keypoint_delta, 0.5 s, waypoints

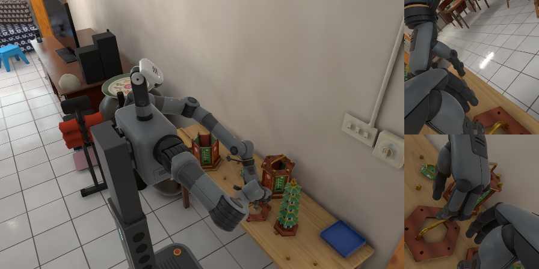R 221 1189 1042, 0 100 0, 61 0 80, 38, tips 17 20 123, 26 74 125, 6 74 124, -13 40 67. L 180 1194 1130, 1 100 -3, -28 3 96, 27, tips 17 -25 124, 25 -69 125, 6 -69 124, -13 -40 67. Base. Camera 1345, -3 59 80, 100 4 0

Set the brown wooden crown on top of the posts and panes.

R500500500497500496503500503t500500500i500500500m500499500r500500499 L536545514493500492517499502t500500500i500500500r500500500 B500500500
